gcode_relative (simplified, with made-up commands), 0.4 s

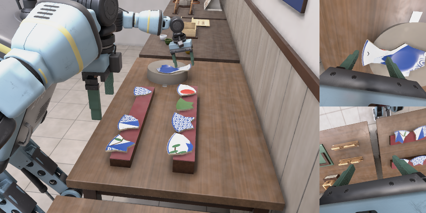R 376 -254 309, 0 0 -100, 0 100 0, 110. L 573 607 80, 23 0 -97, -96 15 -23, 78. Base. Camera 543 -831 625, -6 87 -49, 100 7 2

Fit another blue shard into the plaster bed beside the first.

T2 G91 G1 X-1.4 Y-98.2 Z28.3 A-0.2 B2.0 C0.0 S110.0
